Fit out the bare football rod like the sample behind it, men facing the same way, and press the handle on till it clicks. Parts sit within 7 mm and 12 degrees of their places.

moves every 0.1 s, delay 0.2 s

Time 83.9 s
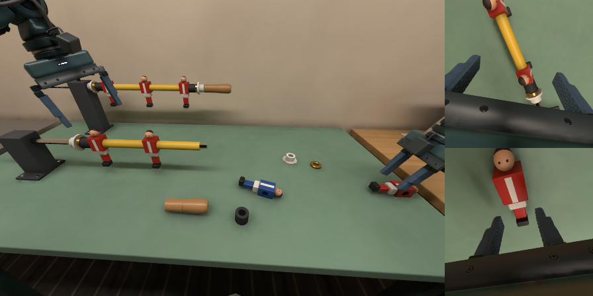C533 R616585333466594502494500400048e628529257 L424540351522598504436517425110e390505280 E504533

R497516500
R498509500
hold
hold
R500500500500500500466
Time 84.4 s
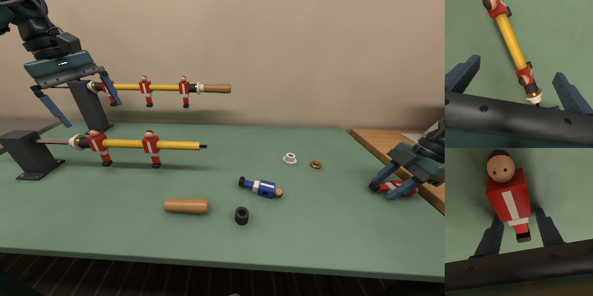C533 R614592333466594502494500400048e629531257 L424540351522598504436517425110e390505280 E504533

hold
R500501500
hold
hold
hold
hold
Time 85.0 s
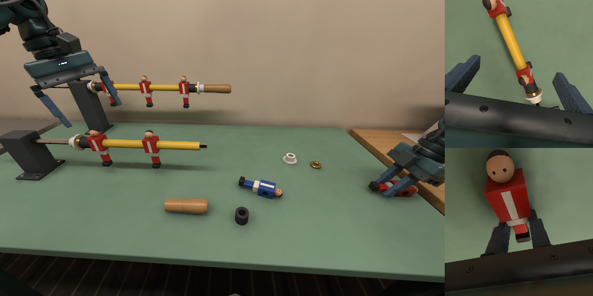C533 R614592333466594502494500400027e629531257 L424540351522598504436517425110e390505280 E504533

hold
hold
hold
R501501500
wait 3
R500492500501499499500
R499483500503497497500
R493479502507493494500
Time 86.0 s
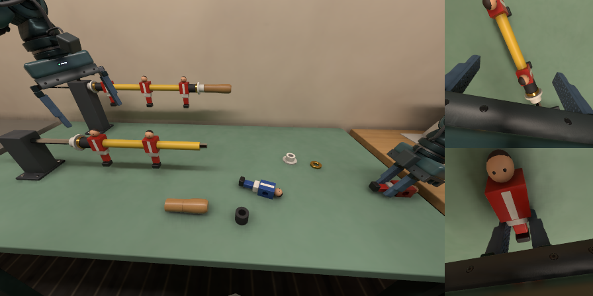C533 R614590333467594502495501400027e629531257 L424540351522598504436517425110e390505279 E504533

R486482504509490491500
R477486506510489489500e500490495
R470489508511490489500e498488499
R464491509511489489500
R461492509510489489500
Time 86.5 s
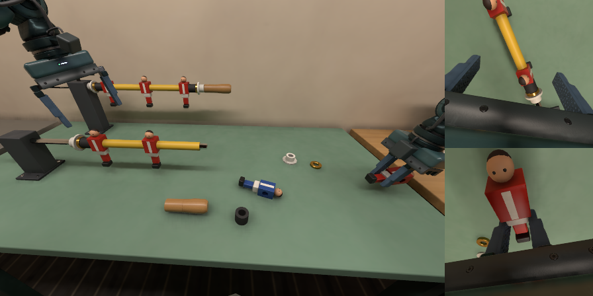C533 R605582336481597513513515402027e629526254 L424540351522598504436517425110e390505280 E504533

R459492509510489489500
R457492509511489489500
R454491510511489489500
R453491510510490489500e482480521
R453491509510490489500
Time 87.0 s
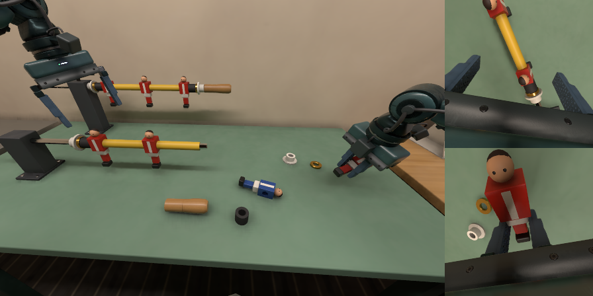C533 R582578341498595530537528412027e624520261 L424540351522598504436517425110e390505280 E504533

R453491508510489489500
R453491508510489489500
R453491507511489489500
R453491506511489489500e466481523
R454492505510489489500e463481522
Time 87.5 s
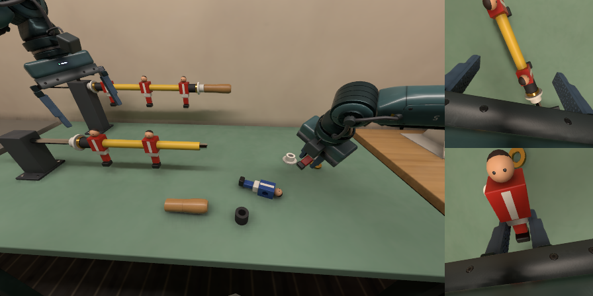C533 R557573346510587548560533428027e611510274 L424540351522598504436517425110e390505279 E504533

R456493505510490489500e462484521
R458495504510490489500e462488519
R459497502511489489500e461491517
R460499501511489489500e461493516
R463501501510490489500e461495514
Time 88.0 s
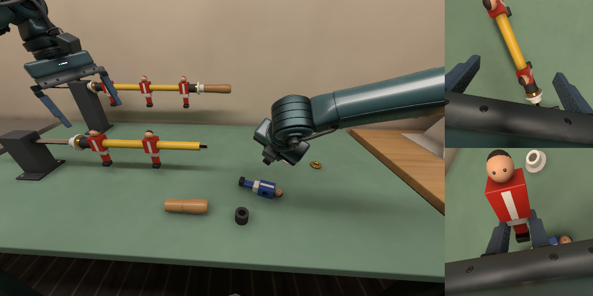C533 R533570348516573566580530448027e590502286 L424540351522598504436517425110e390505280 E504533

R465503501510490488500e460497512
R468504501511489488500e462500510
R469506500511489489500e464502509
R471508501511489489500e464504508
R473509502510490489500
